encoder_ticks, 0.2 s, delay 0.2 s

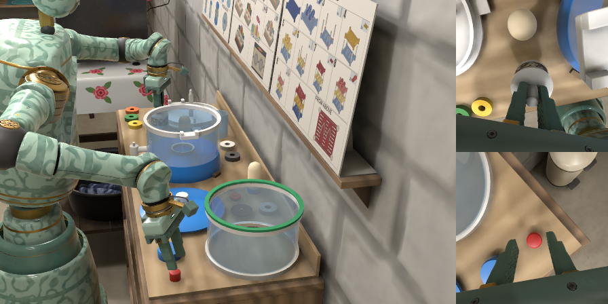R joints 80 106 -87 113 97 -69 -119, 364 -570 66, 23 -12 -97, -50 -86 -1, 40. L joints 79 42 -65 125 132 -136 -78, 419 165 128, 0 -1 -100, -45 -89 1, 15. Torso joints 242. Base. Camera 222 -1633 848, 21 87 -44, 97 -23 2
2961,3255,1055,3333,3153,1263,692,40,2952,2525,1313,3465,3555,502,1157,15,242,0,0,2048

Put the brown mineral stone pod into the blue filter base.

2961,3253,1054,3331,3152,1265,691,40,3193,2494,1240,3473,3754,532,1386,0,242,0,0,2048
